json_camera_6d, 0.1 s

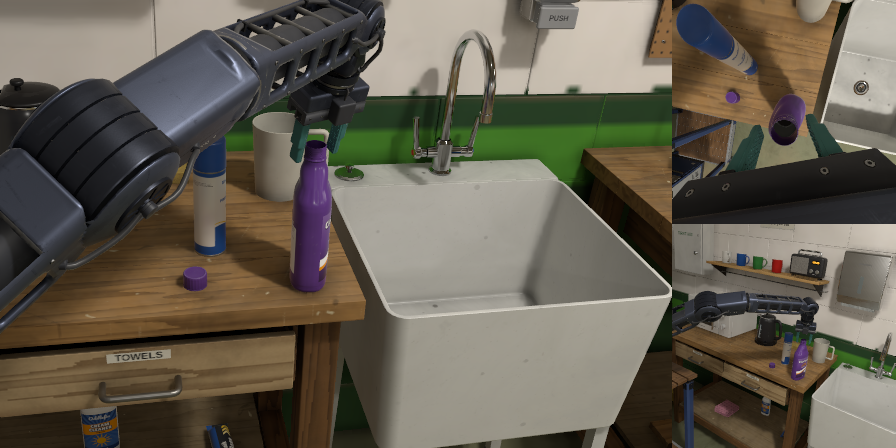R -32 -117 1224, -23 72 65, 79 -26 56, 60. Camera 743, 7 -87 -49
{"arm": {"position": [-0.032, -0.117, 1.224], "rotation": [-0.571, -0.640, 0.514, 0.789, -0.255, 0.558], "gripper": 0.060}}

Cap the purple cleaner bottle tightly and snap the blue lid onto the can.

{"arm": {"position": [-0.033, -0.121, 1.221], "rotation": [-0.586, -0.631, 0.509, 0.779, -0.263, 0.570], "gripper": 0.060}}
